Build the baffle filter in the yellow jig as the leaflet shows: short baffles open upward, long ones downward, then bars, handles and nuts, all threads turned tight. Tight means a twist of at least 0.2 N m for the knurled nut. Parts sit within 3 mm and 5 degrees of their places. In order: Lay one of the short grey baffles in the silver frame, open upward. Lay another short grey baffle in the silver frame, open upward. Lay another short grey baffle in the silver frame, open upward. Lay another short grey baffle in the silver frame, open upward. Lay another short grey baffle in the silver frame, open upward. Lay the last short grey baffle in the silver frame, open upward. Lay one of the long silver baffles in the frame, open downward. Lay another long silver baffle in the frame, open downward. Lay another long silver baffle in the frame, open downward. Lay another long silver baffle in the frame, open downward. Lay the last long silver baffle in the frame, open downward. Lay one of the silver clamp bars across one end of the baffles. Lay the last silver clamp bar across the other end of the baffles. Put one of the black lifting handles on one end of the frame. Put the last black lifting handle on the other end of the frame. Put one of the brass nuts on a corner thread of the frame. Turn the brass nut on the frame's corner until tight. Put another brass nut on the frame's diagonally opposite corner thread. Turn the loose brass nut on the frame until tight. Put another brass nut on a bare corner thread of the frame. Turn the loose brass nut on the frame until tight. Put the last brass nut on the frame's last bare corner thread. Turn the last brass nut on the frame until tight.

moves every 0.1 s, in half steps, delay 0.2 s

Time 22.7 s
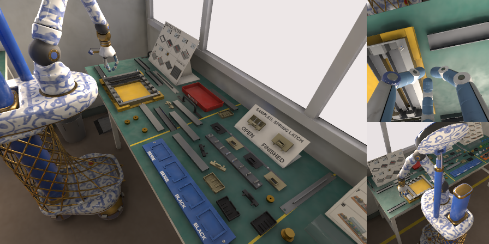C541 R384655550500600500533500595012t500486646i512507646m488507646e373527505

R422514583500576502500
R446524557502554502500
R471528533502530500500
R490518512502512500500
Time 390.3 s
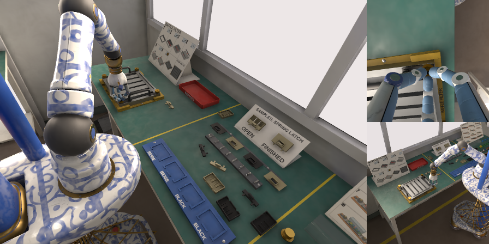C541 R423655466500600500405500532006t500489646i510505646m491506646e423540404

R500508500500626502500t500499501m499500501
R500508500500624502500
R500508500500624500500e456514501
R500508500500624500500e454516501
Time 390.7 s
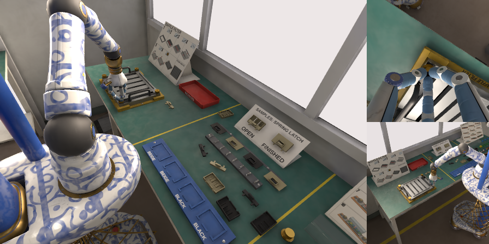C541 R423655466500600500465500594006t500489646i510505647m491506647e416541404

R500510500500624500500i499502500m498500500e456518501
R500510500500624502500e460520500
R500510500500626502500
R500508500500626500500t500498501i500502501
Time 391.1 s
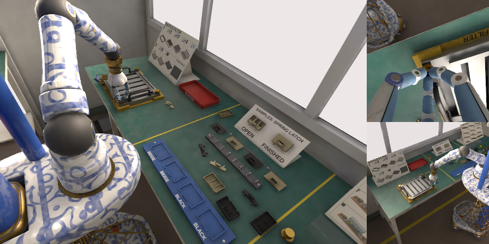C541 R423655466500600500540500592006t500489646i510505647m491506647e409543403

R500508500500624500500
R500508500500624500500
R500508500500624500500t500497501i500503501m499500501e458528501
R500508500500624500500i500504501
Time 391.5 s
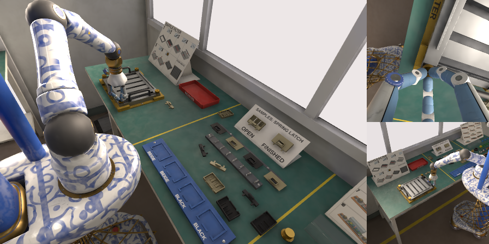C541 R423655466500600500596500527006t500490646i510504646m490506646e402547403

R500508500500624500500i500505501
R500508500500616500500m498499501
R498508502500576500500
R498508502500532500500m496497501
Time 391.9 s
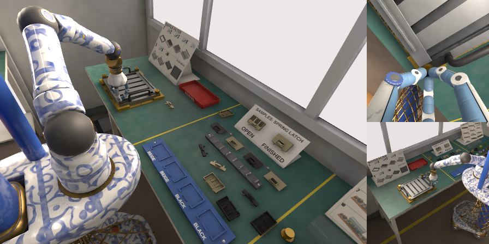C541 R423655466500600500575500434006t500489646i509505646m491507646e393552403

Rt500497502
Ri502503502m495496502
Rt500494502i505505502m492497502
R498502502t500487501i511508501m487502501
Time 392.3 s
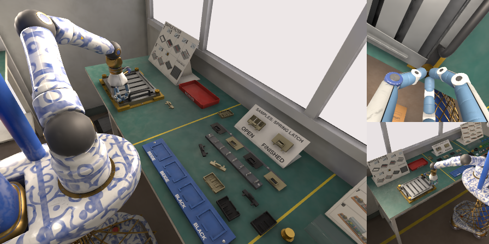C541 R423655466500600500558500419006t500489646i509506646m492508646e393553403

R498496502500494500500t500481501i516510501m482505501
R498492500500460498500i516509501m483506501e503492495
R500492500502422498500t500497500i506501500m496504500e512484496
R500496500500404500500t500504499i499497499m503502499e522480499
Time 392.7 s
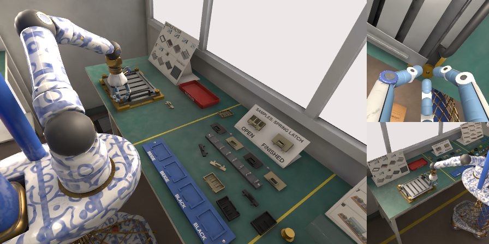C541 R423655466500600499560500420027t500477647i517512647m481507647e393553403

R500498500500398500500m505501499
R502500500500398500500m504500500
R500498500500398500500t500501500i498499500m502500500e527484502
R500498500500398500500
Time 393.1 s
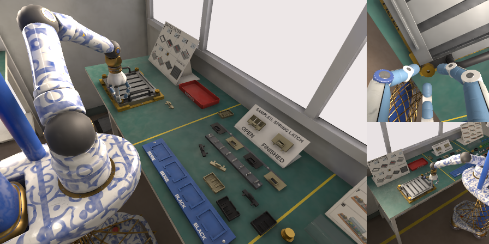C541 R423654466500600500598500481034t500476647i522513646m478512647e398548402

R500500500500398500500
R500500500500398500500
R500498500500398498500
R500498500500398498500e525490502
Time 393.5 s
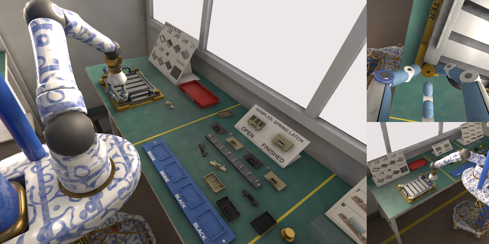C541 R423654466500600500590500544031t500476647i520512647m479512647e403545402

R500500500498406500500
R500510500498440500500
R500518500
R500518500500496500500
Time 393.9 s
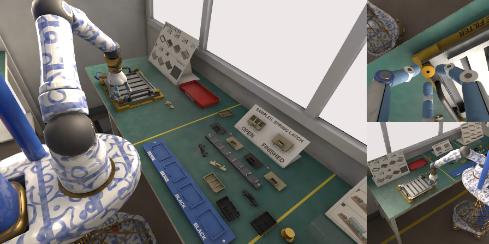C541 R423655466500600500532500595031t500476647i520512647m479512647e410543403

R500514500
R502510500
R500506500
R500502500
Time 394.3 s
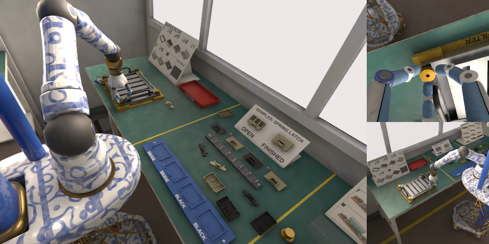C541 R423658466500600500527500596031t500476647i520512647m479512647e410544404

hold
hold
Rt500505500i496497500m504497500
hold
Rt500505500i496497500m505497500
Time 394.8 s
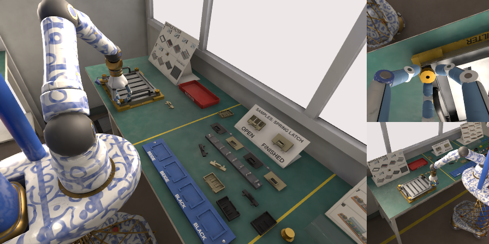C541 R423659466500600500528500596031t500477647i520512647m480512647e410545405

Rt500501500i499500500m501500500
Rt500511494i486492492m514492492
Rt500522488i474485482m527485482
Rt500529481i466480471m535480471
Rt500526485i469482476m532482476
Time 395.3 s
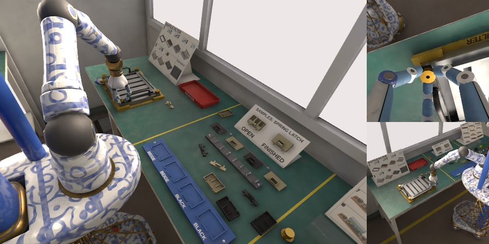C541 R423659466500600500528500596021t500482646i516509646m484509646e410545405

Rt500522488i472484481m527486481
Rt500525485i469482476m530484477
Rt500528483i466481472m534482473
Rt500530480i463479468m536481468
R498498500500508500500
R498498500500520500500
R498498500500534500500m536481469
R498498500502548500500
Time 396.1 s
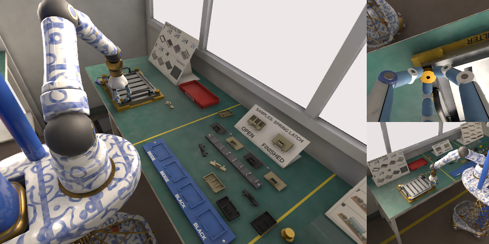C541 R423659466500600500529500596018t500483645i515509645m485508645e410545405

R498498500502554500500
R498498502500552500500
R498498502500542502500
R498496502500530500500
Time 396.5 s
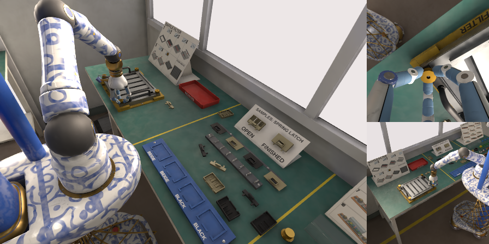C541 R423659466500600500557500582018t500483645i516508645m486509645e407546404

R498496502500518500500
hold
Ri461481467m534478469
hold
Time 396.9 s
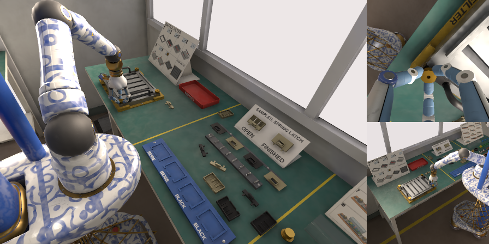C541 R423659466500600500574500567019t500483645i517507645m487510645e406546404

hold
R498498502500516500500
R498498502500532500500e484506499
R498498502502544500500
R500498502502548500500i460484467m533475469
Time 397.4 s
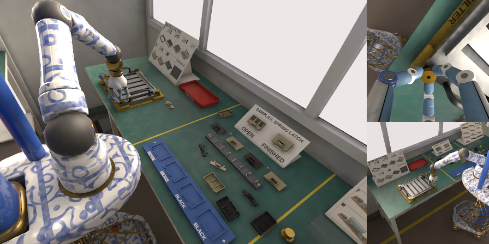C541 R423659466500600499579500562019t500483645i517507645m487510645e404547404

R500496500500540500500
R500496500500528500500t501529481i460488468m531472468
R502496500500514500500t501524486i464493476m526472475
Rt501523487i465495477m524472477
